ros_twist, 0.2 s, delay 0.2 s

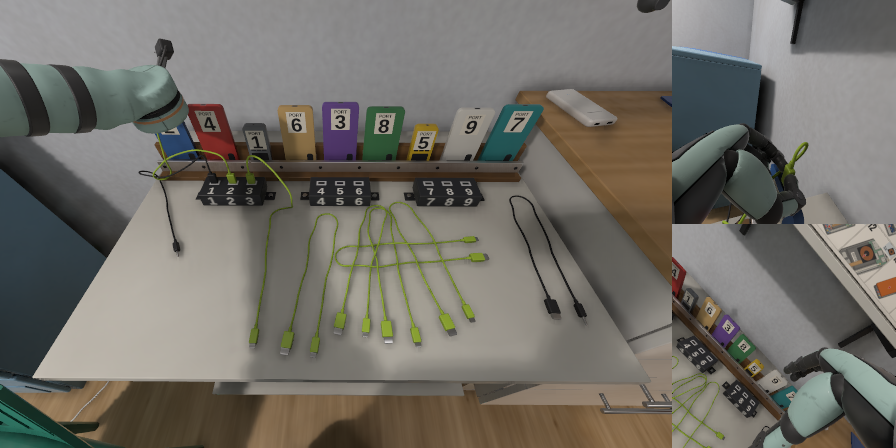R 495 -190 396, 0 0 -100, 100 0 0, 81, tips 13 -10 103, 18 89 104, 3 90 105. L 767 351 165, 83 0 -55, -1 -100 -2, 3, tips 17 -28 90, 16 -48 91, 6 -38 53. Base. Head 0 33. Camera 237 -1 434, 64 0 -77, 0 -100 0

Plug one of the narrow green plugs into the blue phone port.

right_twist: {linear: {x: 0.000, y: 0.000, z: 0.000}, angular: {x: 0.00, y: 0.00, z: 0.00}}
right_gripper: {position: 0.081}
right_thumb: {thumb_x: 0.000, thumb_y: 0.000, thumb_z: 0.000}
right_index: {index_x: 0.000, index_y: 0.000, index_z: 0.000}
right_middle: {middle_x: 0.000, middle_y: 0.000, middle_z: 0.000}
left_twist: {linear: {x: -0.001, y: 0.000, z: -0.019}, angular: {x: 0.01, y: -0.10, z: 0.00}}
left_gripper: {position: 0.000}
left_thumb: {thumb_x: 0.000, thumb_y: 0.000, thumb_z: 0.000}
left_index: {index_x: 0.000, index_y: 0.000, index_z: 0.000}
left_middle: {middle_x: 0.000, middle_y: 0.000, middle_z: 0.000}
cmd_vel: {linear: {x: 0.000, y: 0.000}, angular: {z: 0.00}}
head: {pan: 0.00, tilt: 0.00}
